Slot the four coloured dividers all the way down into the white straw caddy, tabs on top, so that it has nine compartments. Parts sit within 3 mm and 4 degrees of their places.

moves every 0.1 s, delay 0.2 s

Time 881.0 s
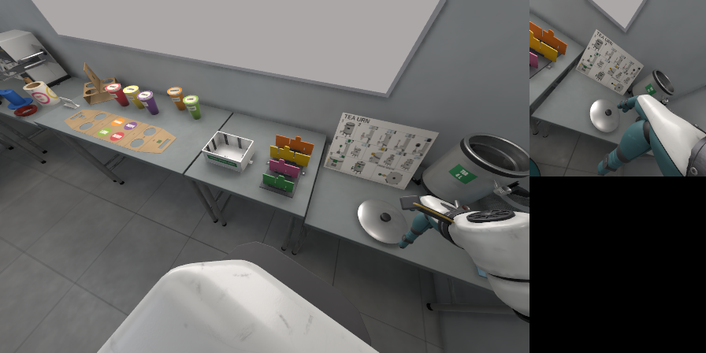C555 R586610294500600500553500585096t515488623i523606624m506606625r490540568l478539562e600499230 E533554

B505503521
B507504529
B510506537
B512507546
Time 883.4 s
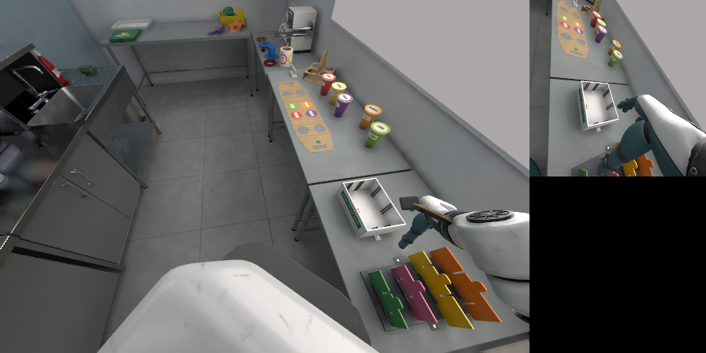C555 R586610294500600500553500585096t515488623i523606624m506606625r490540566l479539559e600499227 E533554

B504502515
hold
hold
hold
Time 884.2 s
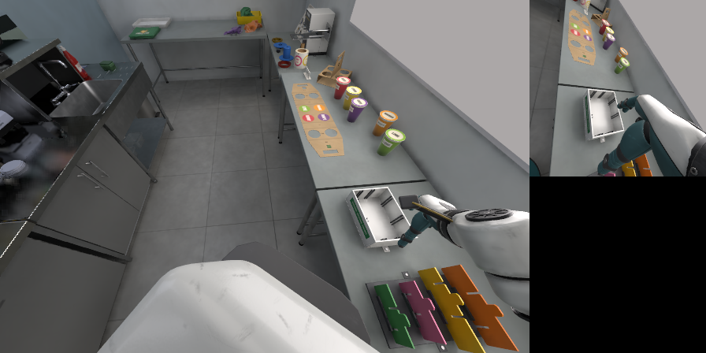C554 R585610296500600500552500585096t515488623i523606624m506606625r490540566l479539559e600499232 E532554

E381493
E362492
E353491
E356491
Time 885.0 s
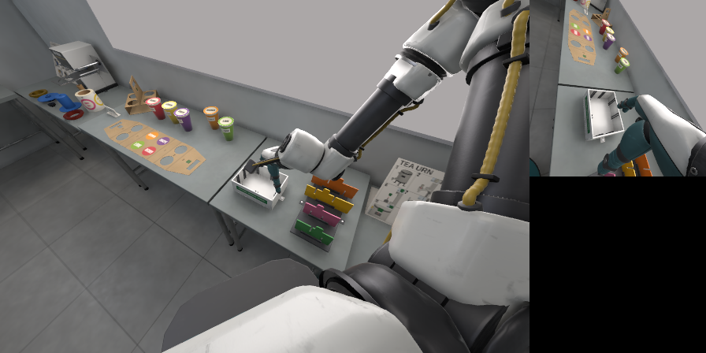C551 R493611342500600500457500590096t515488623i523606624m506606625r490540566l479539559e555500319 E475551

hold
hold
hold
hold
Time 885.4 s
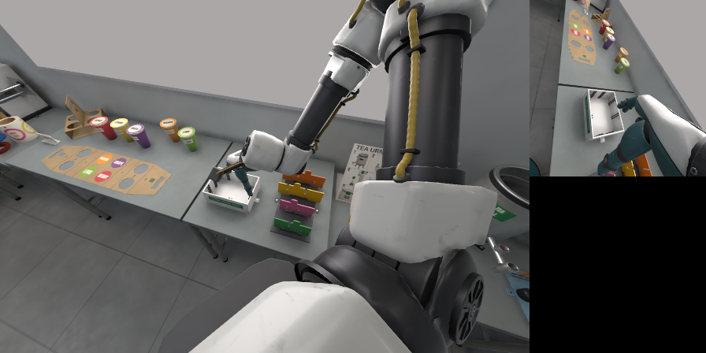C551 R475611340500600500442500582096t515488623i523606624m506606625r490540566l479539559e539500328 E465550

hold
R499498500t500501500i500499500m500499500
R501496507503500499500t500512501i500485501m500488500
R504493516506499497500
R509489529509498494500t500514501i501487500m500488500
R513485540512498492500t500511500i501489500m500488500
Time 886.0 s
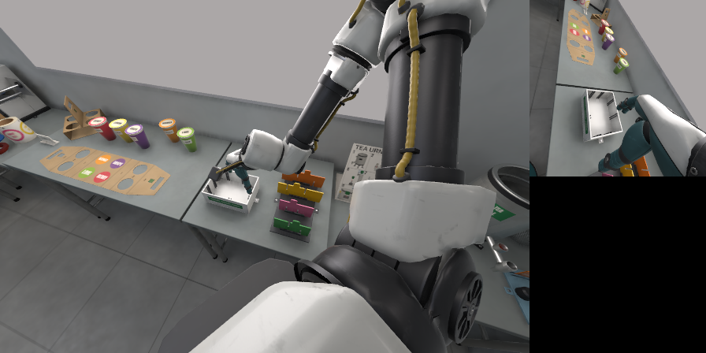C551 R475610342501600502442499581088t515495624i523596626m506599625r490540566l479539559e540500328 E465550

R520481549514499490500t500512500i500488500m500488500
R526479552515499487500t500513500i500488500m500488500
R532479552514499485500t500512500i500488500m500488500
R537479550512500483500t500510500i500490500m500488500
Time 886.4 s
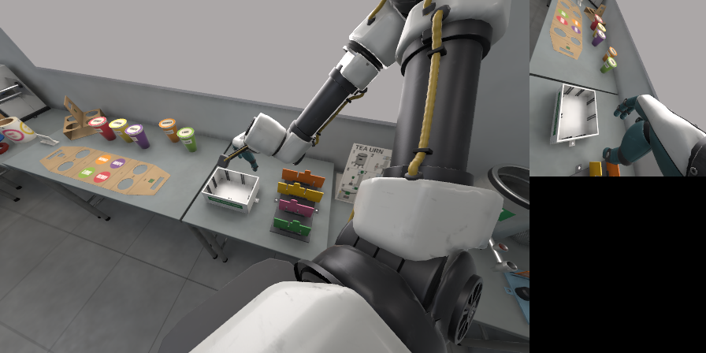C551 R482604360512598518440492579058t515509624i524581625m506584625r490540566l479539559e547501327 E465550

R542479546509500482500t500509500i500495500m500490500
R545480543507500481500t500502500i500497500m500495500
R550483539504501480500t500503500m500497500
R554485535501501479500t500502499i500498499m500498499
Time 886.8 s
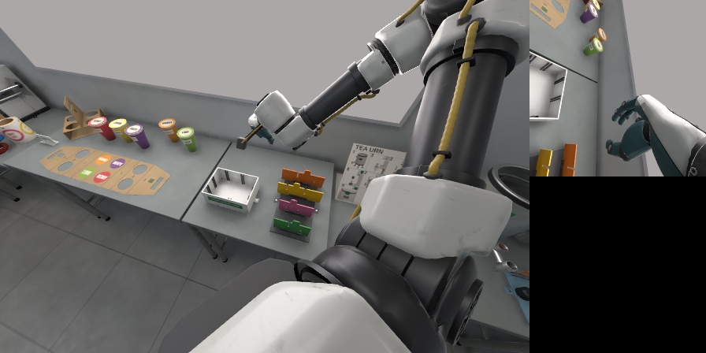C551 R498596380533589532438495578033t515522625i524570625m506571625r490540566l479539559e559505326 E465550

R558488529497500478500t501511498i499494499m500494498r500500498l500500498
R561491523493498478500t500503500i500498500m500498500r501500500l501500500
R564496517488497478500t500508498i499496499m500496499r500500498l500500499
R564501512484495479500t499496501i500503501m500503501r500500501l500500501
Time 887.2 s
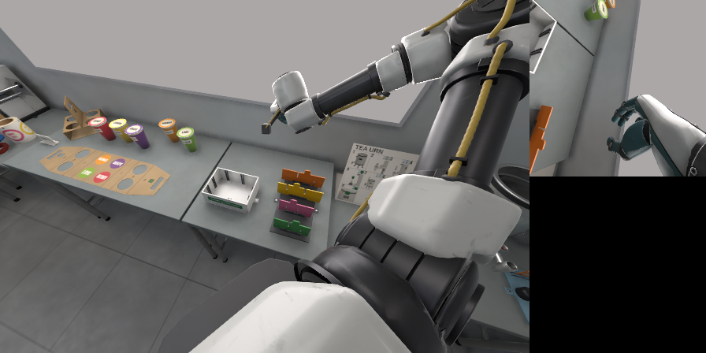C551 R521591394556576531439513578023t516528623i523566625m506566624r490540565l479539558e570512324 E465550

R562508505480492481500
R557513499477489485500
R550519493474485489500
R544524489472481493500
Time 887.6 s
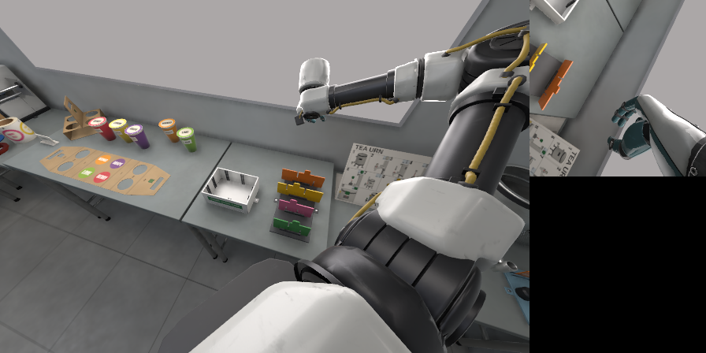C551 R547593398573565520441546566027t515526624i523568626m506568625r490540566l478539559e581523321 E465550

R536529485471477498500
R527532483472474503500
R516533482475472507500
R508533482477471510500e504527497
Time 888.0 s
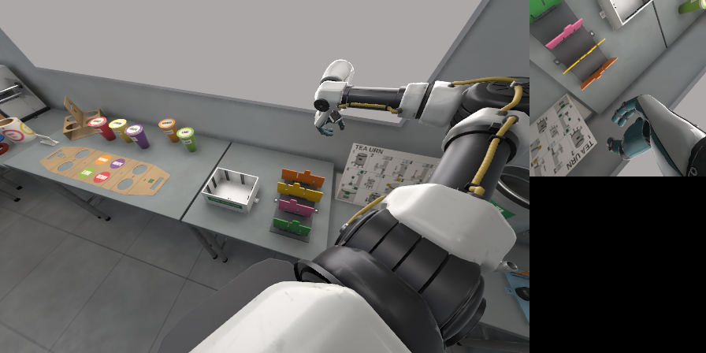C551 R563603394573567515432568527028t515525624i523568626m506568625r490540566l478539559e589539318 E465550

R500532482480470513500e500497500
R496531482483470517500e501504498
R489531481486469521500e501534498
R482531480488466525500
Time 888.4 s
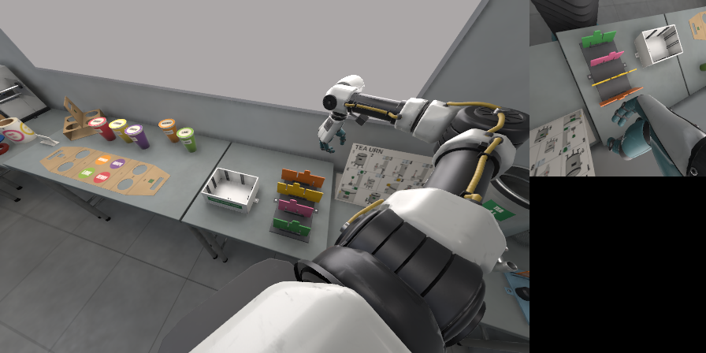C551 R565618387555582518422558477028t515525624i523568626m506568625r490540566l478539559e591550317 E465550

R476529481491466528500
R471526482495467530500
R466522483498468532500
R462517483501469534500
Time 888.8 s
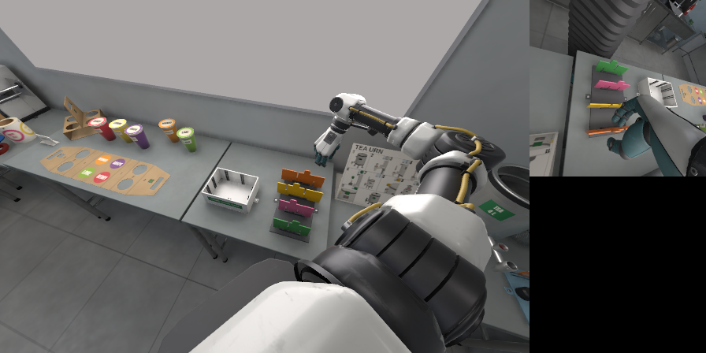C551 R556631380513597520427523435028t515525624i523568626m506568625r490540566l478539559e591564315 E465550

R460513484504472535500
R459508485507474536500
R465510488507480530500
R477519492505487520500
